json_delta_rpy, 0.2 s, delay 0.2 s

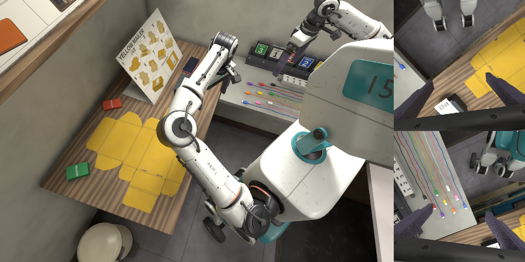R 341 -332 309, 0 0 -100, 0 100 0, 128. L 441 5 244, 0 0 -100, 0 100 0, 128. Base. Camera 148 414 874, 30 -37 -88, -65 -75 9

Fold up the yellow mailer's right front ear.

{"base": {"forward": 7.1, "left": 1.1, "turn_left": 6.9}}
